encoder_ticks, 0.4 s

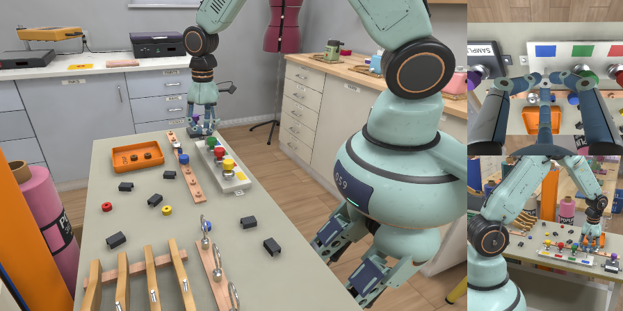R joints 34 30 105 8 38 -106, 390 -274 72, 0 0 -100, 41 91 0, 14, tips 0 -15 146, 14 8 145, -13 7 146. Torso joints 271. Base. Camera 507 478 412, -23 -84 -50, -96 26 1
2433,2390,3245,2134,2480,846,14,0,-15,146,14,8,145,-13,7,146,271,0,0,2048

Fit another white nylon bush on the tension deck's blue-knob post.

2433,2398,3246,2136,2471,845,0,0,-6,141,2,2,139,-1,0,139,271,0,0,2048
